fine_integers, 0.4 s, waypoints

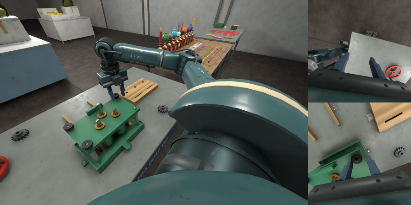R 471 -325 969, -1 1 -100, -25 -97 -1, 42. L 299 382 1077, 0 1 -100, 100 2 0, 60. Base. Head -54 41. Camera 78 -67 1308, 44 -61 -66, -81 -58 0
47120,-32476,96872,-31068,3875,231,4178,29853,38154,107657,-21909,-22363,-83,6029,0,0,0,-9488,7194

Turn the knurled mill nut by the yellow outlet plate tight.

49972,-34738,96872,-31118,3981,211,4078,29922,38123,107593,-22014,-22471,-149,6029,7,-18,-9,-9478,7194
